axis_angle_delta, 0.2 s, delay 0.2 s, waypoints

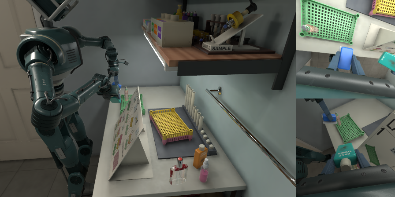R 325 -91 217, 19 68 -71, 97 -26 1, 56. L 336 130 203, 10 -21 -97, -2 -98 21, 35. Base. Camera 417 -1056 670, 10 89 -44, 99 -11 0

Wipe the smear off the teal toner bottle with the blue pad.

right position: 0.0 0.0 0.0; rotation: -0.80 -0.57 0.20 0.6; gripper: 5.0
left position: 0.5 -5.9 2.6; rotation: -0.90 -0.43 -0.05 16.3; gripper: 0.0
base: 0.0 0.0 0.0
